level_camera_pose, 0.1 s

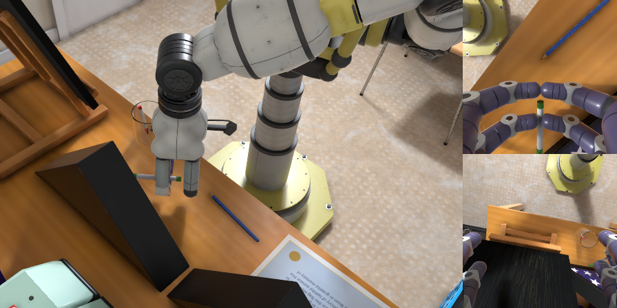R -286 609 1077, 0 100 0, 87 0 -50, 202, tips 29 -117 235, 29 116 235, -29 116 235, -29 -116 235. L -47 934 731, 0 100 0, -3 0 -100, 0, tips 29 12 209, 29 -11 209, -29 -14 211, -29 16 211. Camera 977, 6 75 66, 100 -8 0
R428652519500600500587500450202t500500500i500500500m500500500r500500500 L488733433500600500497500400000t500500500i500500500m500500500r500500500

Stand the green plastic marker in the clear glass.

L487726434t500500501i500500501m500505498r500496498
